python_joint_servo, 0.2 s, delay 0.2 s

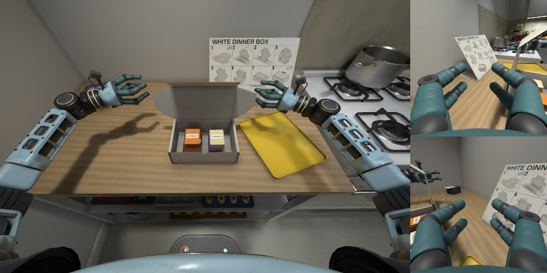R joints 34 51 -32 82 144 -44 5, 620 -211 1025, 56 83 -1, 83 -56 -1, 40, tips 18 -28 131, 19 28 131, -19 28 131, -19 -28 131. L joints 34 51 -27 80 142 -53 5, 609 231 1054, 49 -87 1, -87 -49 -5, 39, tips 19 28 131, 19 -27 131, -19 -28 131, -19 27 131. Torso joints 679. Base. Head 0 52. Camera 129 0 1372, 61 0 -79, 0 -100 0
right.servo_j([0.591, 0.886, -0.559, 1.426, 2.506, -0.761, 0.093])
right.gripper.move(0.040)
right.move_thumb(0.018, -0.028, 0.131)
right.move_index(0.019, 0.028, 0.131)
right.move_middle(-0.019, 0.028, 0.131)
right.move_ring(-0.019, -0.028, 0.131)
left.servo_j([0.600, 0.893, -0.465, 1.394, 2.480, -0.918, 0.088])
left.gripper.move(0.039)
left.move_thumb(0.019, 0.028, 0.131)
left.move_index(0.019, -0.027, 0.131)
left.move_middle(-0.019, -0.028, 0.131)
left.move_ring(-0.019, 0.027, 0.131)
torso.move(0.679)
base.move(0.000, 0.000, 0.000)
head.move(-0.002, 0.908)

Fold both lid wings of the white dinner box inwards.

right.gripper.move(0.041)
right.move_index(0.019, 0.029, 0.131)
left.servo_j([0.544, 0.862, -0.480, 1.428, 2.450, -0.787, 0.109])
left.gripper.move(0.040)
left.move_thumb(0.019, 0.027, 0.131)
